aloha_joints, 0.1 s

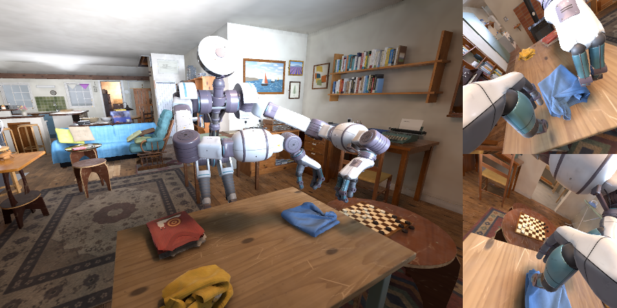R joints 92 9 -84 90 70 -56 -2, 622 295 888, 0 -1 -100, 17 99 -1, 38, tips 21 29 153, 30 87 154, 6 87 154. L joints 76 51 -48 74 98 -77 -65, 774 375 892, -1 0 -100, -24 97 1, 38, tips 21 -29 153, 30 -87 155, 6 -87 154. Torso joints 472. Base. Camera 1388 -336 1308, -92 30 -27, 31 95 -2
[1.331, 0.889, -0.836, 1.297, 1.713, -1.352, -1.131, 0.32, 0.021, -0.029, 0.153, 0.030, -0.087, 0.155, 0.006, -0.087, 0.154, 1.614, 0.153, -1.465, 1.562, 1.221, -0.972, -0.027, 0.32, 0.021, 0.029, 0.153, 0.030, 0.087, 0.154, 0.006, 0.087, 0.154, 0.472, 0.000, 0.000, 0.000]

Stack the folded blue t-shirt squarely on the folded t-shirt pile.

[1.339, 0.872, -0.839, 1.291, 1.708, -1.362, -1.136, 0.33, 0.021, -0.029, 0.153, 0.030, -0.088, 0.155, 0.006, -0.088, 0.154, 1.604, 0.186, -1.465, 1.623, 1.091, -0.988, 0.183, 0.33, 0.021, 0.029, 0.153, 0.030, 0.088, 0.154, 0.006, 0.088, 0.154, 0.472, 0.000, 0.000, 0.000]
